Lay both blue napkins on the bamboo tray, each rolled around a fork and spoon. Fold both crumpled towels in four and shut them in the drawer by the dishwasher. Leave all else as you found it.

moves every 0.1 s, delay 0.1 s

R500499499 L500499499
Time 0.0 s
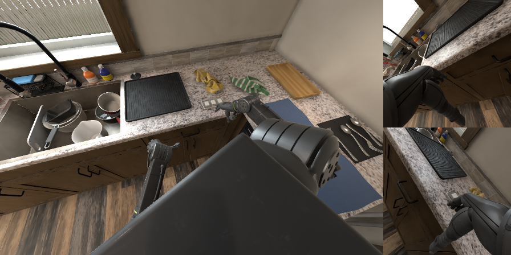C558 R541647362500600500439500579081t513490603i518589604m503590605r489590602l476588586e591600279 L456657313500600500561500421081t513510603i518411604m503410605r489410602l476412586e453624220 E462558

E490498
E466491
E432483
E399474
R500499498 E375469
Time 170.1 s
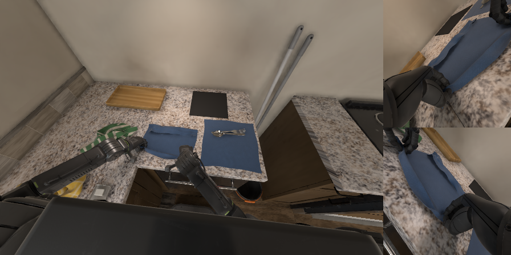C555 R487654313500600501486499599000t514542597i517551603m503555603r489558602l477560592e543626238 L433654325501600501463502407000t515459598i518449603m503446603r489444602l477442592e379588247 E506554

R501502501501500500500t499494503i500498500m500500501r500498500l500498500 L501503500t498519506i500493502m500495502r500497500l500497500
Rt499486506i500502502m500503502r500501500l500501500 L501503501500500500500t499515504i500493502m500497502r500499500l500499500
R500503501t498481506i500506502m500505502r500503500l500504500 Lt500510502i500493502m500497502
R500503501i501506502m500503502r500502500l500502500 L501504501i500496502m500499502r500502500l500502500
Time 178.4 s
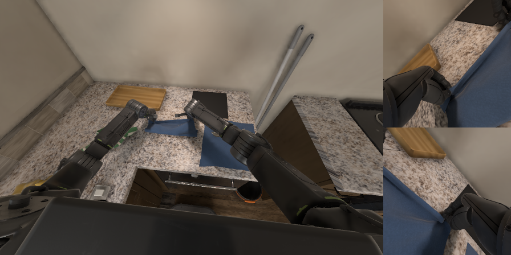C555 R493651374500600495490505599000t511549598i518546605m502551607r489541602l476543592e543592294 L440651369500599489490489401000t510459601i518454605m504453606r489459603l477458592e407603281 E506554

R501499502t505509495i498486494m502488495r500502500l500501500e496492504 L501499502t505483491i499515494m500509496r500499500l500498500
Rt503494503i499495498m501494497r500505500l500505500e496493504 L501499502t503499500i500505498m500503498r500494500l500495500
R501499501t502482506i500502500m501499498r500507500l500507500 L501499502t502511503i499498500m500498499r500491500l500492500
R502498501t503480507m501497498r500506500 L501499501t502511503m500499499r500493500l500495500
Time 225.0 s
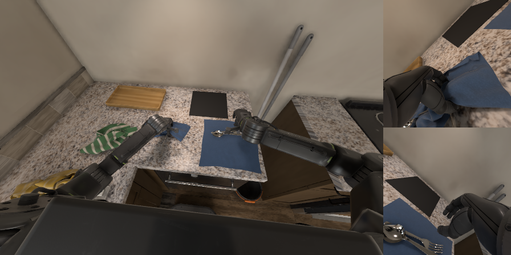C555 R550622347504594534509466594025t512521605i518558605m503558605r489559602l477560592e609579269 L465653355499600500490500400040t513487604i518435605m504435605r489434602l477433592e414612274 E506554

hold
hold
hold
hold
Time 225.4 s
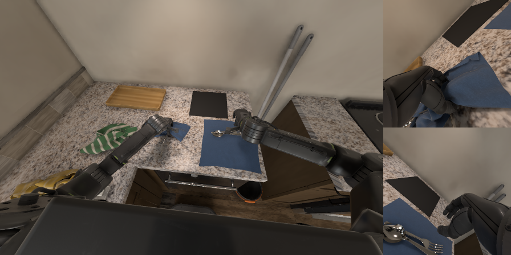C555 R550622347504594534509466594025t512521605i518558605m503558605r489559602l477560592e609579269 L465653355499600500490500400040t513487604i518435605m504435605r489434602l477433592e414612274 E506554

hold
hold
hold
hold
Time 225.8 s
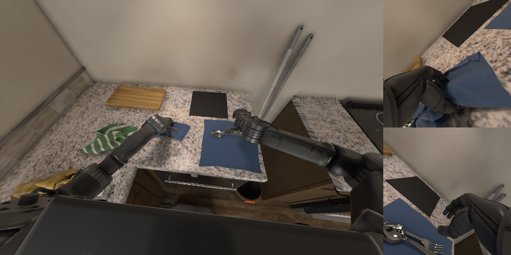C555 R550622347504594534509466594025t512521605i518558605m503558605r489559602l477560592e609579269 L465653355499600500490500400040t513487604i518435605m504435605r489434602l477433592e414612274 E506554

hold
hold
hold
hold
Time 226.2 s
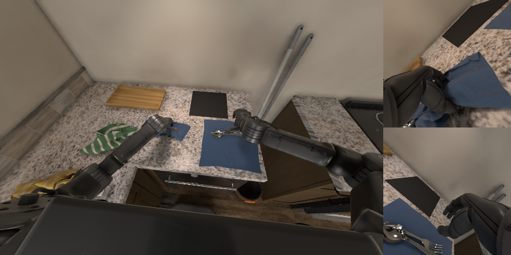C555 R550622347504594534509466594025t512521605i518558605m503558605r489559602l477560592e609579269 L465653355499600500490500400040t513487604i518435605m504435605r489434602l477433592e414612274 E506554

hold
hold
hold
hold
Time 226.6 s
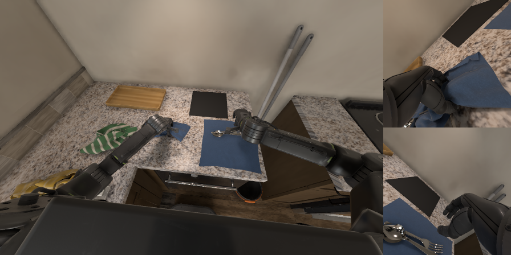C555 R550622347504594534509466594025t512521605i518558605m503558605r489559602l477560592e609579269 L465653355499600500490500400040t513487604i518435605m504435605r489434602l477433592e414612274 E506554

hold
hold
hold
hold
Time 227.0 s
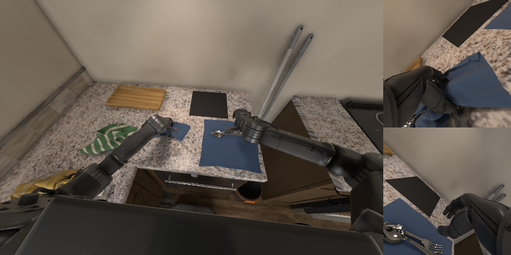C555 R550622347504594534509466594025t512521605i518558605m503558605r489559602l477560592e609579269 L465653355499600500490500400040t513487604i518435605m504435605r489434602l477433592e414612274 E506554

hold
hold
hold
hold
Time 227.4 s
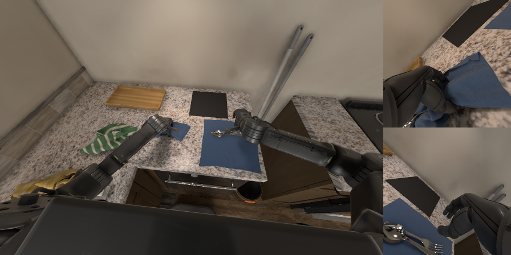C555 R550622347504594534509466594025t512521605i518558605m503558605r489559602l477560592e609579269 L465653355499600500490500400040t513487604i518435605m504435605r489434602l477433592e414612274 E506554

hold
hold
hold
hold
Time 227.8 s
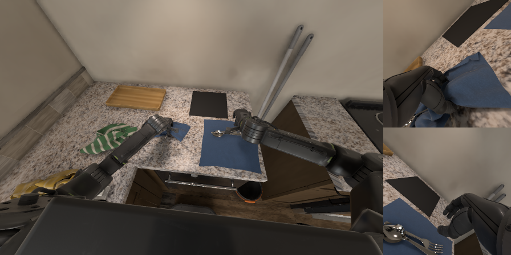C555 R550622347504594534509466594025t512521605i518558605m503558605r489559602l477560592e609579269 L465653355499600500490500400040t513487604i518435605m504435605r489434602l477433592e414612274 E506554

hold
hold
hold
hold
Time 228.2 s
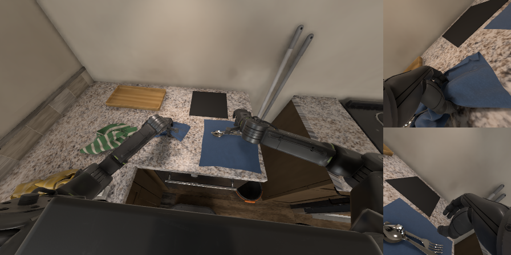C555 R550622347504594534509466594025t512521605i518558605m503558605r489559602l477560592e609579269 L465653355499600500490500400040t513487604i518435605m504435605r489434602l477433592e414612274 E506554

hold
hold
hold
hold
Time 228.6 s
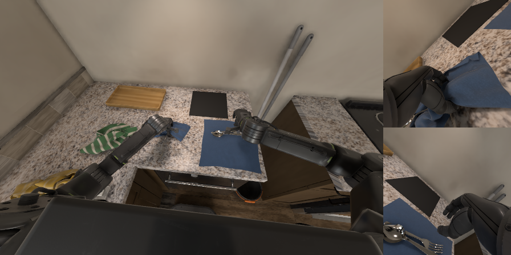C555 R550622347504594534509466594025t512521605i518558605m503558605r489559602l477560592e609579269 L465653355499600500490500400040t513487604i518435605m504435605r489434602l477433592e414612274 E506554

hold
hold
hold
hold
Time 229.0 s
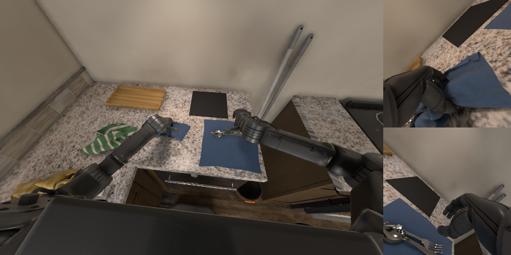C555 R550622347504594534509466594025t512521605i518558605m503558605r489559602l477560592e609579269 L465653355499600500490500400040t513487604i518435605m504435605r489434602l477433592e414612274 E506554

hold
L500498499t500501500i500499500m500499500r500499500l500499500
L500497499t500503500i500497500m500497500r500497500l500497500
L500495499
L500494499
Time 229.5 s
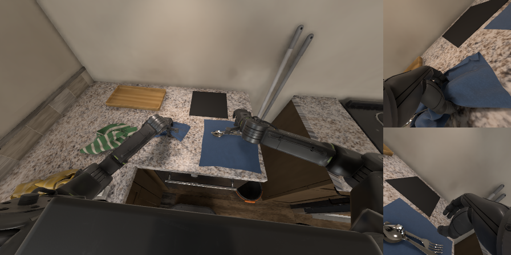C555 R550622347504594534509466594025t512521605i518558605m503558605r489559602l477560592e609579269 L465652355499600500490500400041t513488604i518434605m503434605r489433602l477431592e414612274 E506554

L500493499t500502500i500498500m500498500r500498500l500498500
L499492498t500503500i500498500m500498500r500498500l500498500
L499492498t500502500
L499491499t500502500i500498500m500498500r500498500l500499500
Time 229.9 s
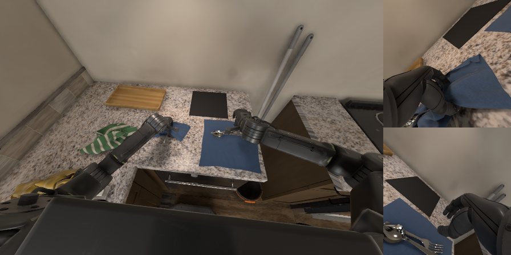C555 R550622347504594534509466594025t512521605i518558605m503558605r489559602l477560592e609579269 L465650355499600500490500400047t512490604i518431605m503431605r489430602l477428592e413612274 E506554

L500490499
L500490499l500499500
L500490499t500501500m500499500
L500489499t500501500i500499500r500499500l500499500
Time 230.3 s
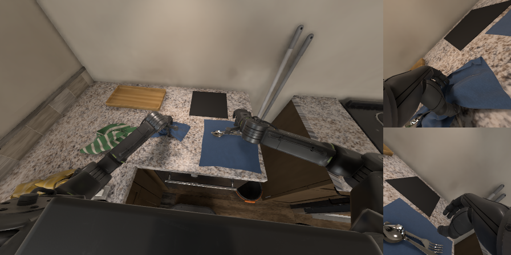C555 R550622347504594534509466594025t512521605i518558605m503558605r489559602l477560592e609579269 L465647355499600500490500400051t512492604i518429605m503429605r489429602l477427592e413611275 E506554

L500488499
L500488499
L500489499
L500490499
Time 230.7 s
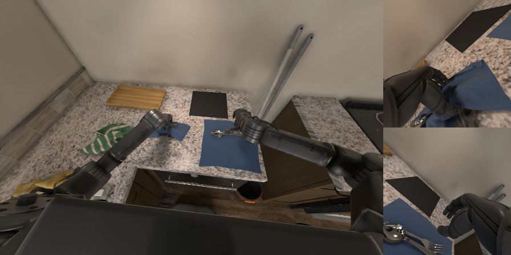C555 R550622347504594534509466594025t512521605i518558605m503558605r489559602l477560592e609579269 L465644355499600500490500400052t512493604i518428605m503428605r489428602l477426592e412611276 E506554

L499491499e497496505
L499493499
hold
L500498499
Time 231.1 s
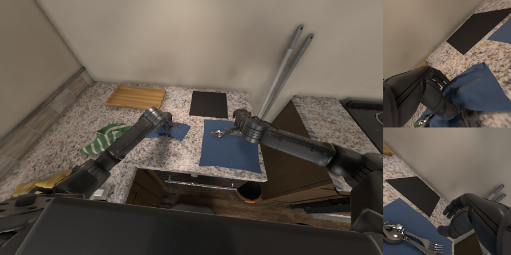C555 R550622347504594534509466594025t512521605i518558605m503558605r489559602l477560592e609579269 L465641355499600500490500400052t512493604i518428605m503428605r489428602l477426592e412609277 E506554

L500499499
hold
hold
L493492500503500499500t500499500i500501500m500501500r500501500l500502500
L485484501507500499500t500497500i500503500m500503500r500503500l500503500
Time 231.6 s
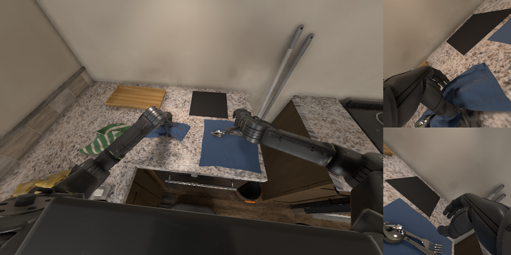C555 R550622347504594534509466594025t512521605i518558605m503558605r489559602l477560592e609579269 L465640355499600500490500400052t512493604i518428605m503428605r489428602l477426592e411609277 E506554

L472476502511500498500t500495500m500501500r500504500l500504500
L463473503514500498500t501485499i499507500m500504500r500506500l499505500
L455475503514501498500t500496500i500504500m500504500r500504500
L451480503512501498500t500494500i500504500m500503500r500505500l500504500
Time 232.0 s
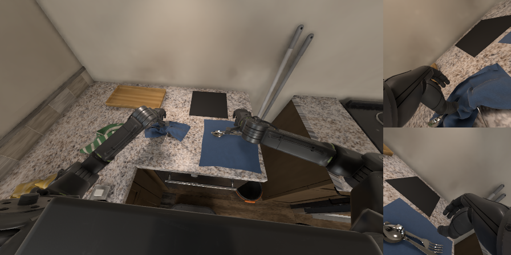C555 R550622347504594534509466594025t512521605i518558605m503558605r489559602l477560592e609579269 L456633356501599513491513401039t513484604i518433605m503431605r489433602l477432592e404607273 E506554

L448484502510502498500t501485497i500510499m500507499
L447487501509502498500t500499500i500504500m500504500r500504500l500504500
L446489500509502499500t500501500i500501500m500501500
R500499499 L444490499508503499500t500498500i500502500m500502500r500503500l500503500
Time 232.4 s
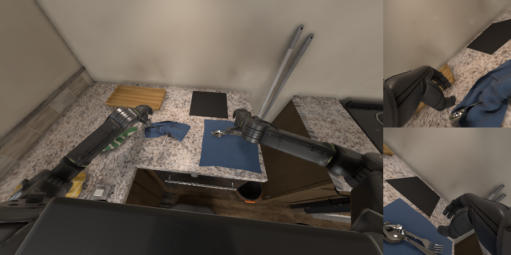C555 R550622347504594534509466594025t512521605i518558605m503558605r489559602l477560592e610579269 L439628358504597524489525404025t513477603i518440605m503437605r489437602l477436592e392600265 E506554

L442491498507503499500t500502500i500501500m500502500e464459476
L440493496506504500500t500498500i500502500m500501500r500502500l500502500
L443495496504504500500t501490498i500506499m500504500
L448497495503504500500t500501500i500499500m500500501
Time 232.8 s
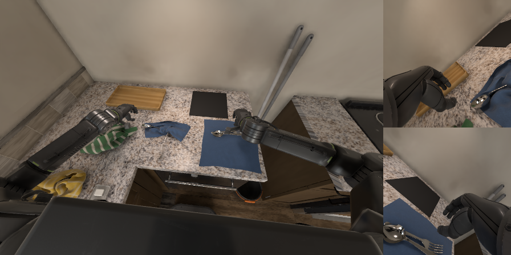C555 R550622347504594534509466594025t512521605i518558605m503558605r489559602l477560592e610579269 L420625358506595532485532407026t513478604i518441605m503439605r489440602l477438592e380588257 E506554

L458497496502503500500t500497500i500502500m500502500
L469498497t499507502i500497501m500501500
L481498498500501501500
hold
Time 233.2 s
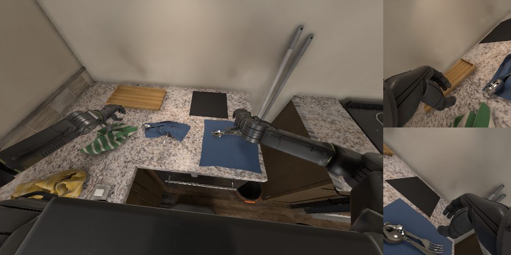C555 R550622348504594534509466594025t512521605i518558605m503558605r489559602l477560592e610579269 L406625357507594534482535408023t513477604i518442605m503441605r489440602l477439592e373574253 E506554

hold
Lt500501500
L501499498
hold
Lt500501500i500498500
Lt500508501i499491502m500506497r500505498l500501500
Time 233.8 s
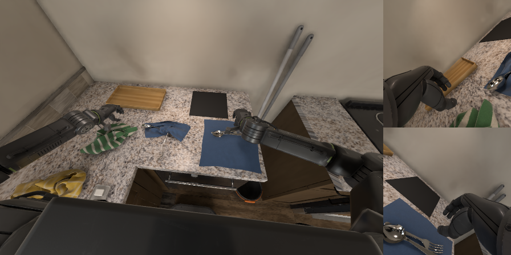C555 R550622347504594534509466594025t512521605i518558605m503558605r489559602l477560592e610579269 L405625357507594533482534408026t512480605i518441606m503441605r489440602l477439592e372571253 E506554

Lt500518501i497481501m501516482r501516489l502512496
Lt500526499i496476499m501522466r502525472l505526483
Lt500524497i496479496m501515464r502520460l505527468
Li498488497m500505476r501509466l502516467
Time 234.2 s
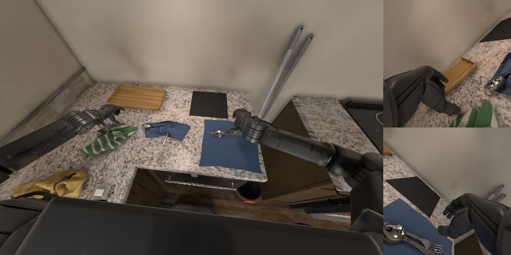C555 R550622347504594534509466594025t512521605i518558605m503558605r489559602l477560592e610579269 L405625357507594533482534408047t512500605i515419606m504461580r491462583l482458582e372571253 E506554

Li499495498m501502492r501502484l501504476
Lm501500496l501500491
Lr500500498l500499496
Lr500499497l500499497
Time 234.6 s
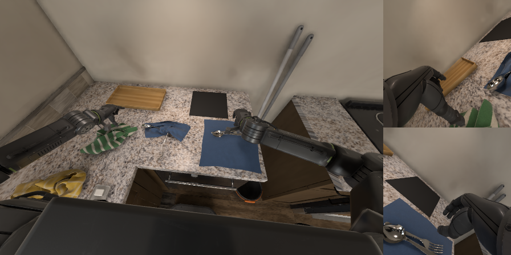C555 R550622347504594534509466594025t512521605i518558605m503558605r489559602l477560592e610579269 L405625357507594533482534408059t512511603i513413605m505464564r492467559l482468553e372571253 E506554

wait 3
Rt500499500i499502501m500499500
Rt500492501i499509502m500492495r501496498l500499499
Rt500482501i497520501m501482481r501482487l502488496
Rt500474499i496526498m501481469r502476472l504477484
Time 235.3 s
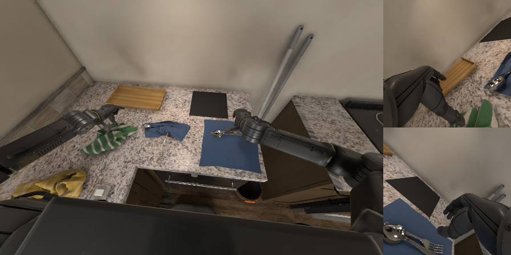C555 R550622347504594534509466594029t512517605i517563607m504553602r490556601l477559591e610579269 L405625357507594533482534408060t512511603i513414605m506463562r492466556l482467550e372571253 E506554

Rt500476498i496522497m500489467r502480461l505474466
Ri498513497m500495479r502492467l504485465
Ri498505498m500499489l501497477
Rm501499494r500501494l500500492
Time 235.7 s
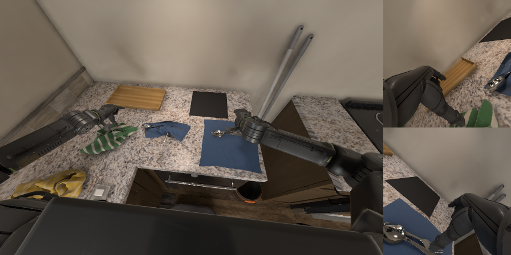C555 R550622347504594534509466594059t512491604i514588604m504537567r492533559l482532557e610579269 L405625357507594533482534408060t512511603i513413605m506463562r492466556l482467550e372571253 E506554

Rr500500498l500500498
Rl500500498
Ri500503499
hold
Rl500500499
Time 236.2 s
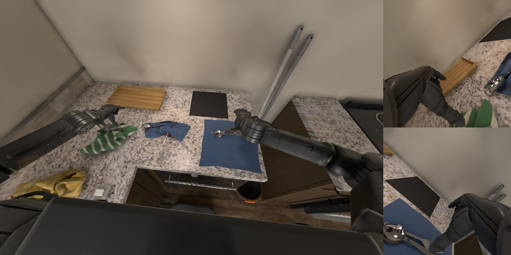C555 R550622347504594534509466594059t512490603i513587605m505537562r492533556l482533551e610579269 L405625357507594533482534408060t512511603i513413605m506463562r492466556l482467550e372571253 E506554

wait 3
R497500499500499500500t500501500i500499500 L502500499t500499501i499499500
R492500500500498500500t500503501i500497501 L504500499499501500500t500496501i499502500
R485501500499497500500 L507501500498501500500
R480501501499496500500t500504501i500498500 L508502500497502501500t500495501i500501500
